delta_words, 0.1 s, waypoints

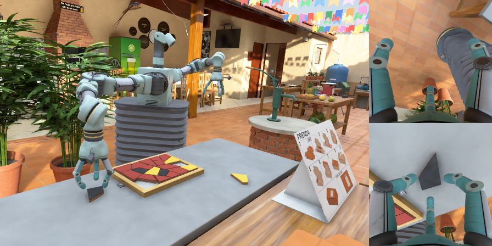R -279 408 796, 0 100 0, -95 0 30, 60, tips 0 -38 146, 32 19 147, -33 19 147. L 232 201 1817, 0 100 0, 19 0 -98, 142, tips 0 82 147, 71 -41 147, -71 -41 147. Base. Camera 454, 1 23 97, 100 -6 0

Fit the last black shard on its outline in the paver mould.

R down 28 tipaway 0 close 1t500502500i498499500m502499500 L away 1 cw 1 B500500500
